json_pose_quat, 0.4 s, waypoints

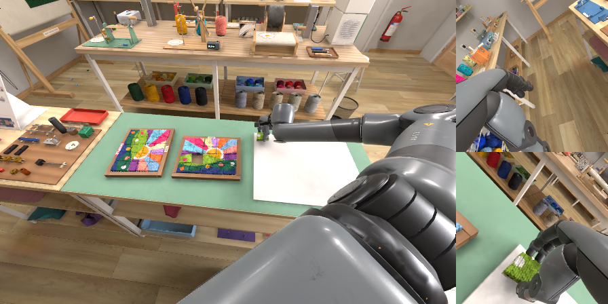R 532 -488 53, -1 0 -100, 91 -42 -1, 42, tips 17 16 123, 26 74 125, 6 75 125, -13 40 60. L 483 477 309, 0 1 -100, -39 -92 -1, 96, tips 17 13 122, 29 -106 123, 6 -107 125, -18 -107 121. Base. Head -31 50. Camera 116 -40 632, 54 -33 -77, -52 -85 0
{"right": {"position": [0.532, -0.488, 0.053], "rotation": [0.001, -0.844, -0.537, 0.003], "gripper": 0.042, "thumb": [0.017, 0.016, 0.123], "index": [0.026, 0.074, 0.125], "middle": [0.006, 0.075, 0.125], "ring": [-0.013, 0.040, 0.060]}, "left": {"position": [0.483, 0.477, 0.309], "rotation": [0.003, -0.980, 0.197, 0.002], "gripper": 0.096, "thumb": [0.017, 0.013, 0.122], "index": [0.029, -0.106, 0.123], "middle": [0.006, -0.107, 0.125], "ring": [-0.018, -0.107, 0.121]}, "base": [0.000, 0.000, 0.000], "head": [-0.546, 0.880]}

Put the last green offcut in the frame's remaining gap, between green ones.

{"right": {"position": [0.546, -0.406, 0.067], "rotation": [0.000, -0.724, -0.690, 0.001], "gripper": 0.027, "thumb": [0.018, 0.026, 0.122], "index": [0.025, 0.068, 0.124], "middle": [0.006, 0.069, 0.123], "ring": [-0.013, 0.041, 0.058]}, "left": {"position": [0.483, 0.477, 0.308]}}
